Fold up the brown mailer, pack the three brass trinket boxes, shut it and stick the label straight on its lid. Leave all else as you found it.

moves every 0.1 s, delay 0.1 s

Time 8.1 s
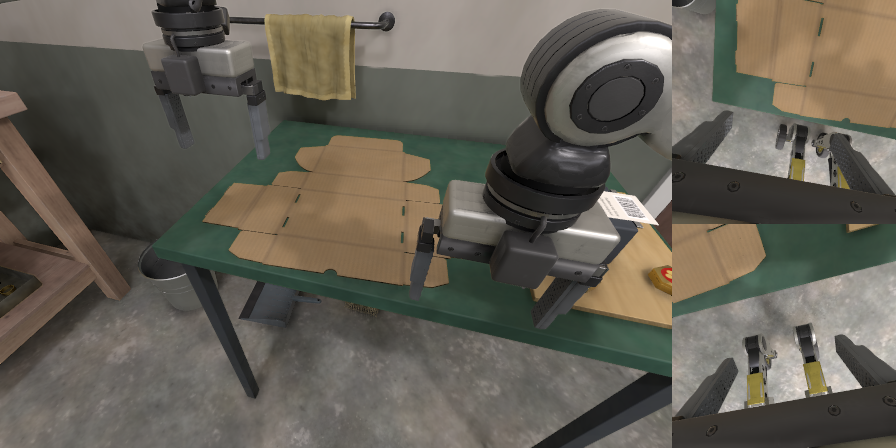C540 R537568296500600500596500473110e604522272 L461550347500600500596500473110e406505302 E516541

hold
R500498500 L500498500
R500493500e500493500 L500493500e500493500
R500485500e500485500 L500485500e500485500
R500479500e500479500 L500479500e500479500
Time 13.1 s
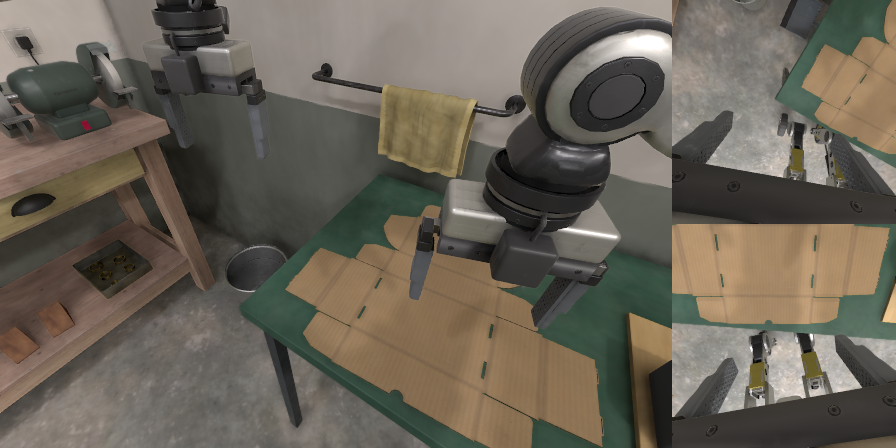C540 R537567296500600500596500473110e604522272 L461550347500600500596500473110e406505302 E516541

B511499443
R501500499 B511499440
R501500499 B511499444
B508500456
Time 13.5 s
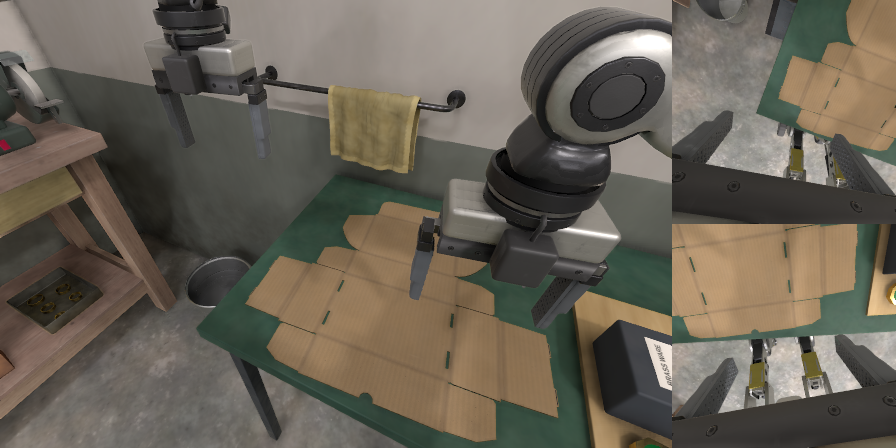C540 R537567296500600500596500473110e604522272 L462550347500600500596500473110e406505302 E516541

B505500473
L499500499
R498500500 L498500499
hold
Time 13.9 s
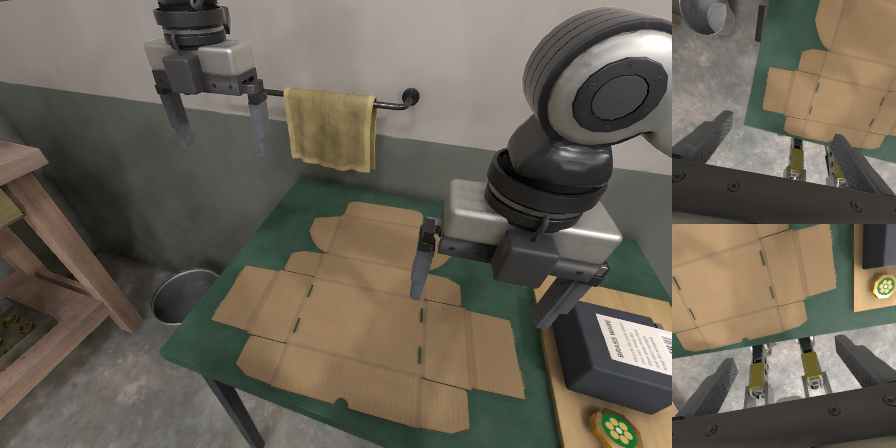C540 R537568296500600500596500473110e604522272 L462550347500600500596500473110e406505302 E516541

hold
hold
E499500
E486506
E460516
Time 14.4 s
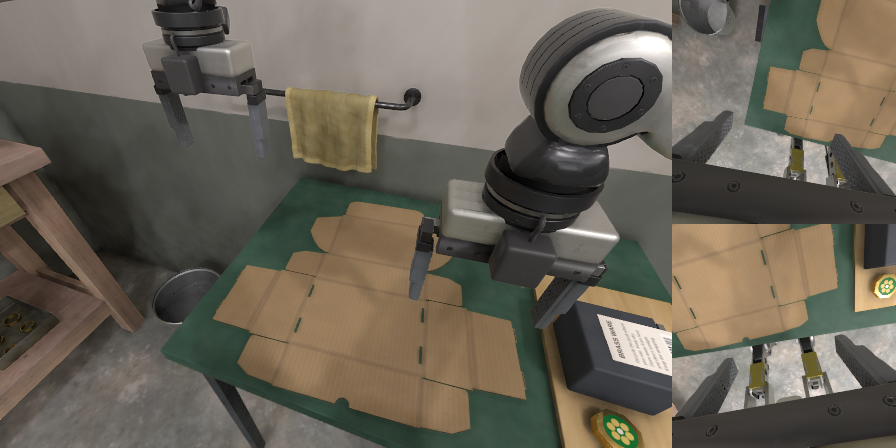C540 R536568296500600500596500473110e604522272 L461550347500600500596500473110e406505302 E516541

E431527
E415533
E421530
E447520
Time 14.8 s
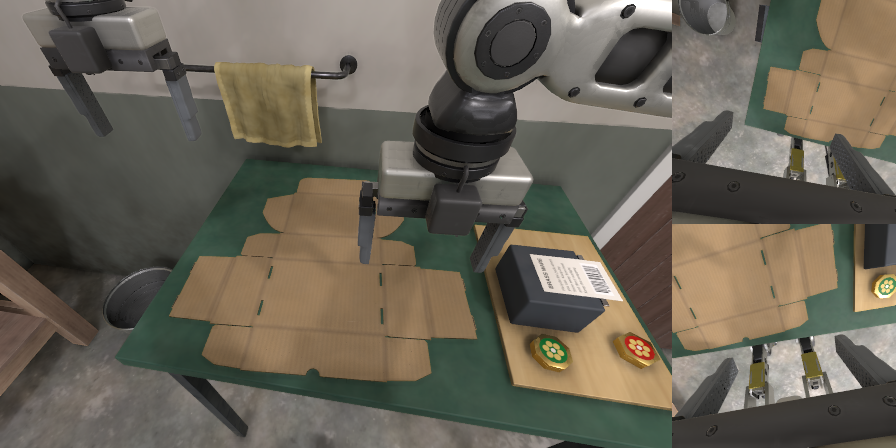C546 R520566304500600500600500496110e591520296 L435548336500600500600500496110e392503279 E503546

hold
hold
hold
hold
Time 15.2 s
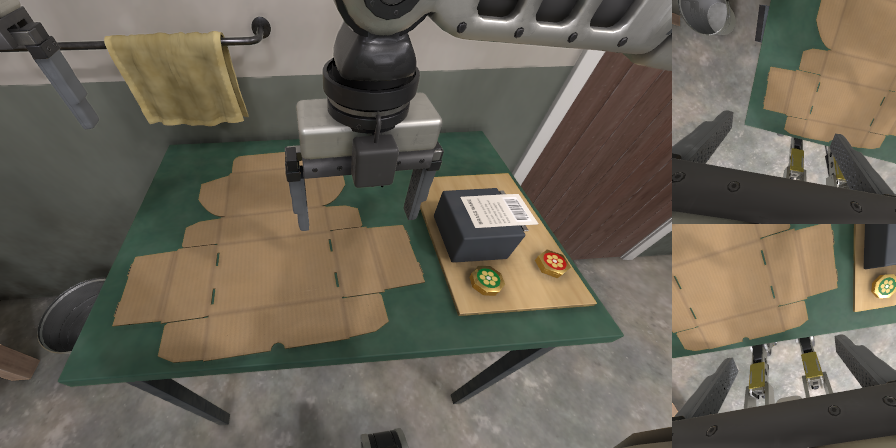C550 R507564307500600500599500514110e578518312 L417547323500600500599500514110e385502260 E492550

hold
hold
R502509509500500500460 L500512503500500500460
R504518519500499500460 L500525507500500500460
R506528530500499500460 L500538512500501500460
